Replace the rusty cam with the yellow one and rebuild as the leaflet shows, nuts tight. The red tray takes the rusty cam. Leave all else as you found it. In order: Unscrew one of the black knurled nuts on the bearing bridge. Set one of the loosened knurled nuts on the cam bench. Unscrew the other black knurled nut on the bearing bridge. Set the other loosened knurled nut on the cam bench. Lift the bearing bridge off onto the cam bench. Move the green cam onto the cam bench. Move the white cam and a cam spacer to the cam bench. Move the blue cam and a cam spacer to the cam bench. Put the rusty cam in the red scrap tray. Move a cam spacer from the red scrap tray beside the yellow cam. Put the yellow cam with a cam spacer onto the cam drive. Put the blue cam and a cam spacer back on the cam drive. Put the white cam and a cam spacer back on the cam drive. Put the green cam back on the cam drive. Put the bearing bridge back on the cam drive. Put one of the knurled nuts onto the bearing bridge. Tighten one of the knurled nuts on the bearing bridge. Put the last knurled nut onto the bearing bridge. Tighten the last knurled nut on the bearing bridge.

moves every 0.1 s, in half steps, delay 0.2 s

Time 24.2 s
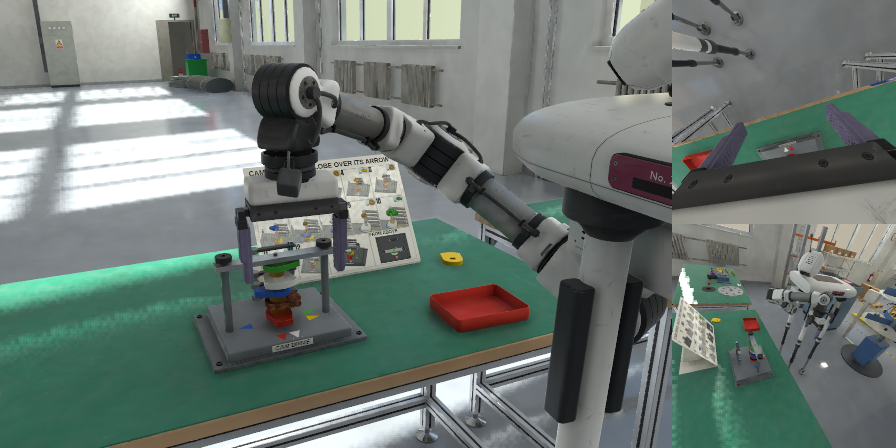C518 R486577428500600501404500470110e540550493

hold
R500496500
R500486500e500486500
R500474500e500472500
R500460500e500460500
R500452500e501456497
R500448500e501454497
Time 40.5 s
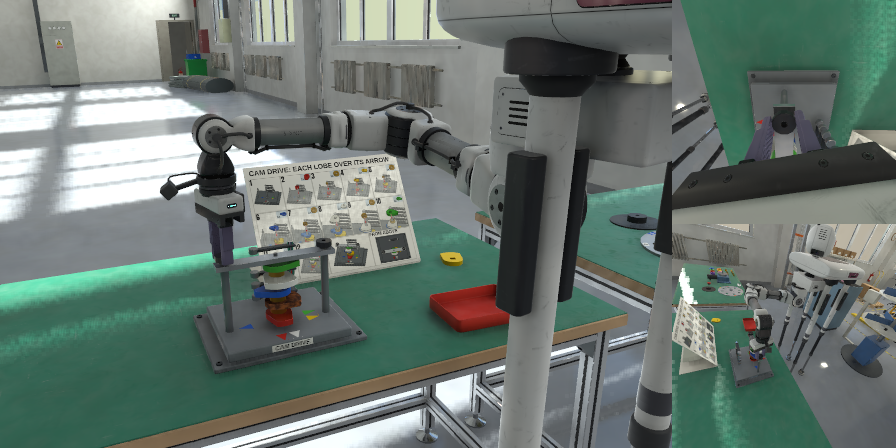C518 R446601503500600500441500581030e533546528

R502500504501372502500
R502500504501372502500
R502500504501374502500
R500500504499374503500
R500500504499374503500
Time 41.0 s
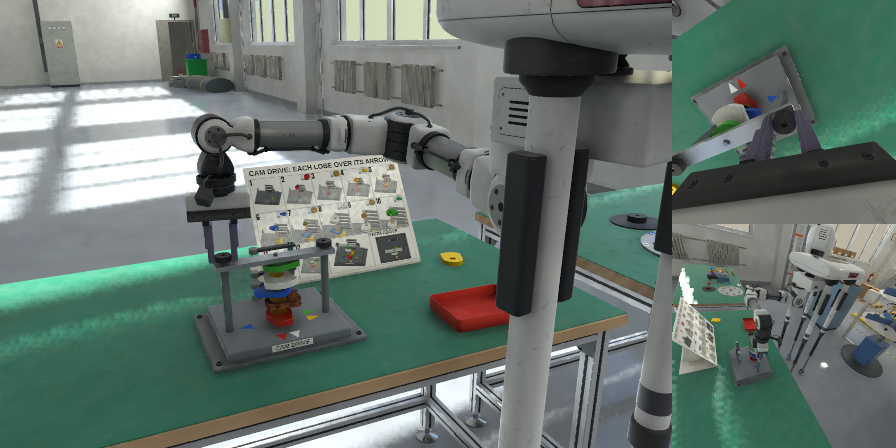C518 R446601503501600500404501471030e533549528

R499500503499374503500
R499500503499382503510
R499500503499418503509
R499500503499468503500
R499500503501538502500
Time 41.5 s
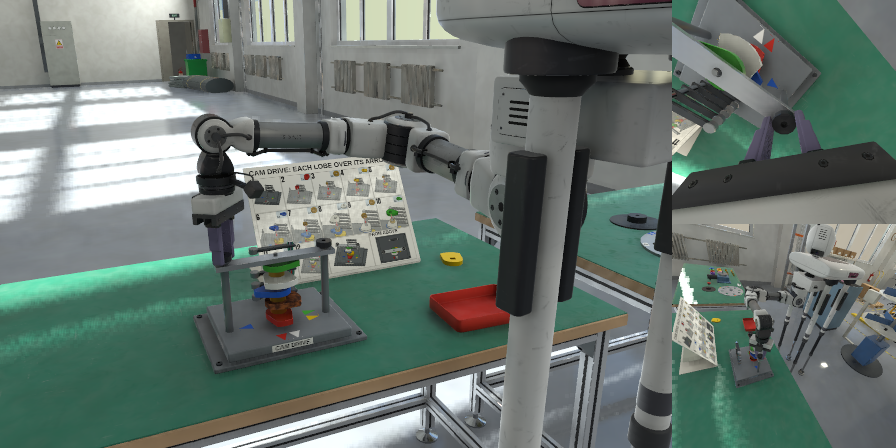C518 R446601503501600500480500402030e532550528

R500500500500594500500
R500498500500620500500e503498501
R500500500500626500500
R500500500500626500500
R500500500499626498500
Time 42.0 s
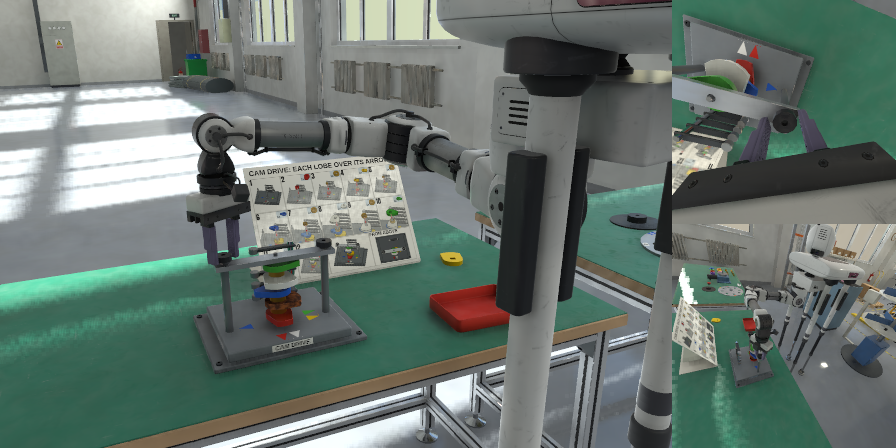C518 R446600503500600500430500428039e533550528

R500500500497626499500
R500500500500628500500
R500500500500628500500e500496500
R500500500499626498500
R500500500499626498500
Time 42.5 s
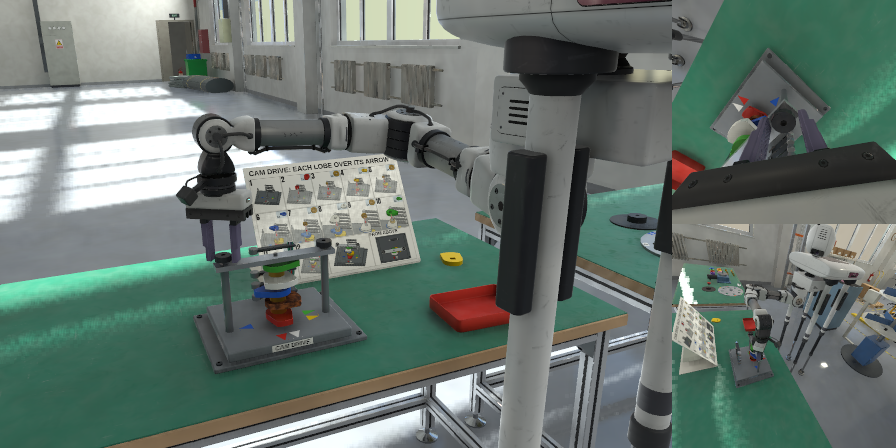C518 R446600503500600500405500532039e533548528

R500500500500626500500
R500500500500626500500
R500500500499626498500
R500498500499626498500
R500500500499626498500e499490498
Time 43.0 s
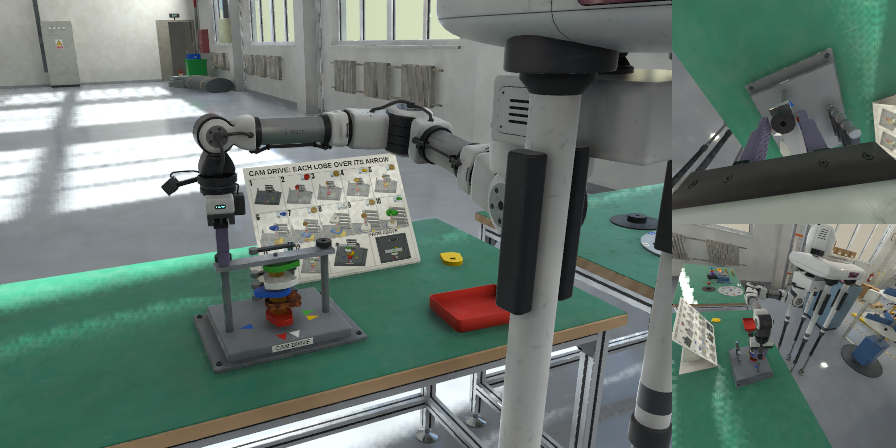C518 R446601503500600500487500599039e534545528

R500500500500626500500
R500500500499626498500
R500500500499626498500
R500500500499626498500
R500500500501626497500e498488496
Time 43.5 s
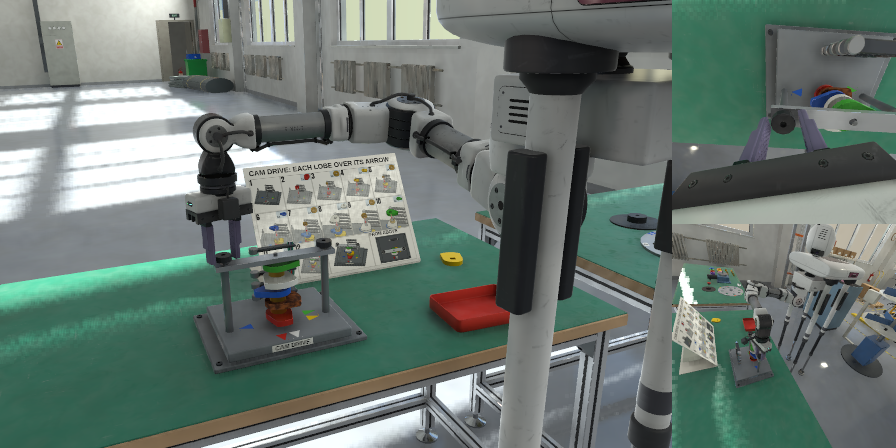C518 R446600503500600499584500555039e534542528

R500498500499628498500
R500500500499628498500
R500500500500620500476
R500500500500580500500
R500500500500538500500
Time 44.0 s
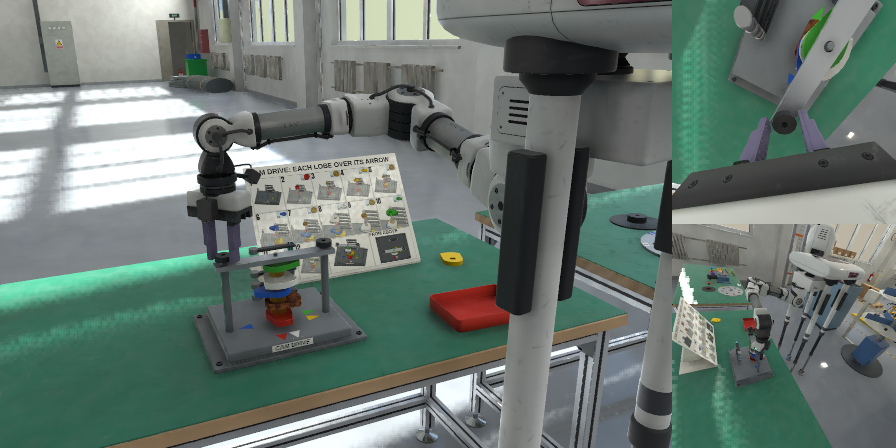C518 R446601503500600500585500448039e534537527

R500500500499512498500
hold
R498500501500500500500
hold
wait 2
R498500501500450500500
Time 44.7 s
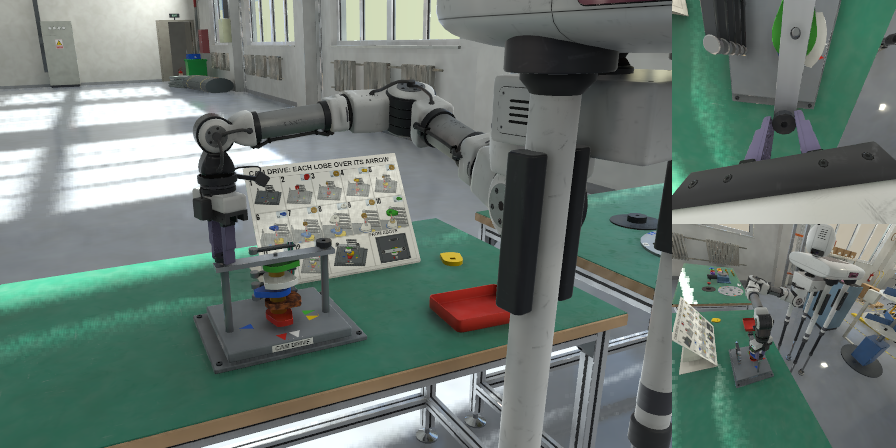C518 R446601503500600500568500427030e534535526

R498500501501400502500
R498500501501376502500
R500500500501374502500
R500500500501372502500
R500500500501372502500
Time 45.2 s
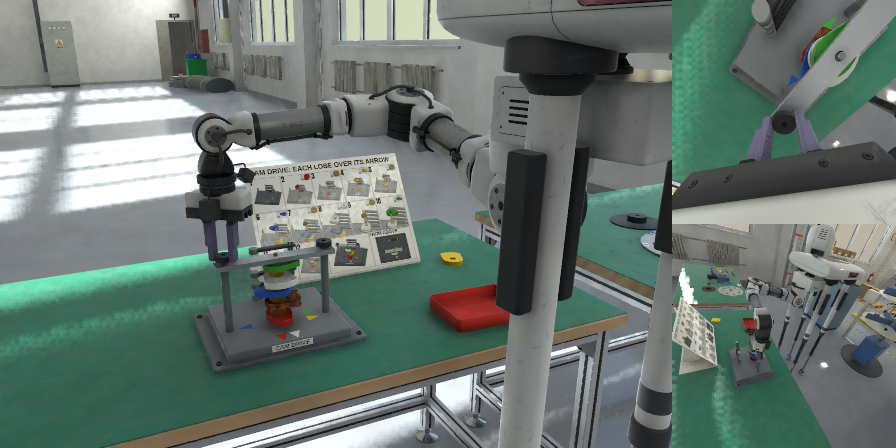C518 R446601503500600500599500484030e534538527

R500500500499374503500
R500500500499374503500
R500500500499374503500
R503500501499374503500
R503500501499374503500
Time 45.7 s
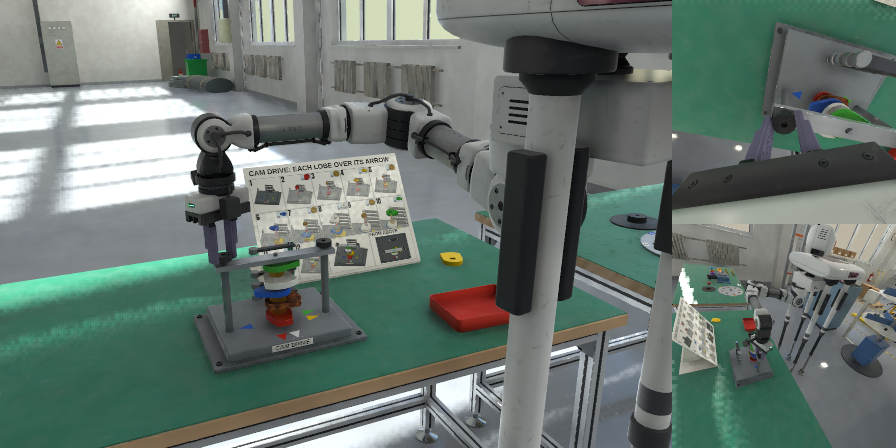C518 R446600503501600500557499582030e533542527

R503500501498374501500
R503500501498374501500
R503500501498374501500
R503500503500372500500
R502500504500372500500
